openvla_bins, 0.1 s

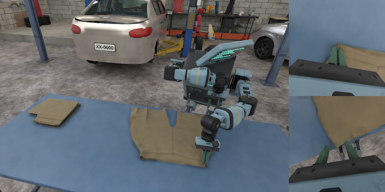R 464 73 1173, -2 86 51, -91 -22 34, 50. L 309 338 902, -9 98 15, -98 -11 16, 3. Base. Camera 1588, 2 -86 -51

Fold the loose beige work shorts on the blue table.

128 128 128 128 128 128 117 128 128 128 128 127 127 0 127 132 127
